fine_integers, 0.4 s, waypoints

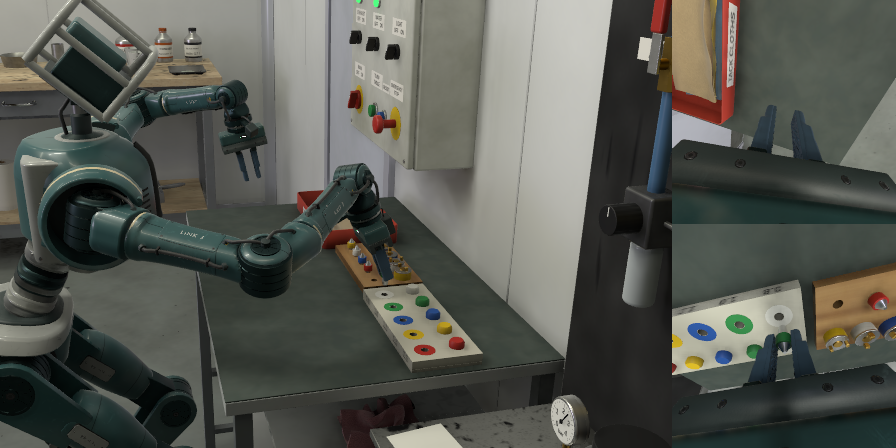R 593 -174 71, 34 0 -94, -1 100 -1, 18. L 402 333 143, 21 0 -98, -98 0 -21, 20. Base. Camera 138 -1499 679, 24 91 -34, 97 -25 1
59289,-17434,7140,-108,27941,-76,1796,40205,33339,14258,-21093,21078,-2180,2029,0,0,0

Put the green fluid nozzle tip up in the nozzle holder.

59135,-22314,6196,-128,28010,-66,1497,40205,33338,14259,-21091,21076,-2175,2029,-6,29,1
